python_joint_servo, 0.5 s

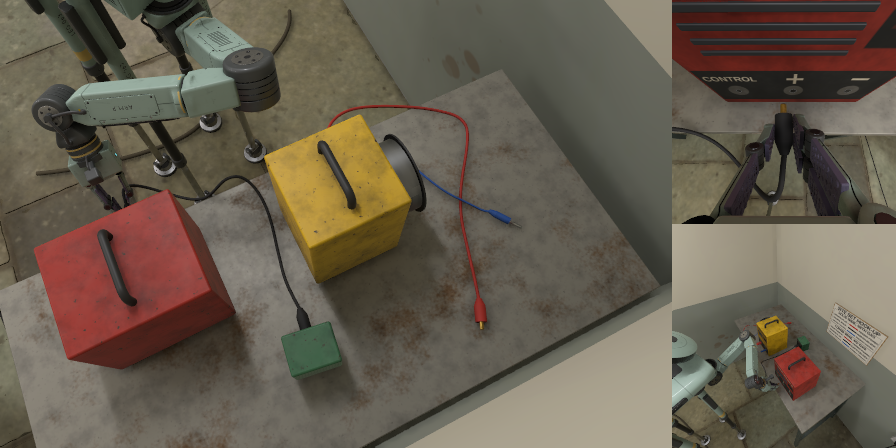R joints 6 112 76 129 95 100 -111, 432 -392 78, 51 -22 -83, -41 -91 -1, 22. Torso joints 566. Base. Camera 1046 -412 1082, -23 26 -94, 77 63 -1
arm.servo_j([0.109, 1.961, 1.321, 2.249, 1.655, 1.745, -1.943])
arm.gripper.move(0.022)
torso.move(0.566)
base.move(0.000, 0.000, 0.000)

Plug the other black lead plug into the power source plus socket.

arm.servo_j([0.138, 1.949, 1.369, 2.223, 1.695, 1.721, -1.942])
arm.gripper.move(0.000)
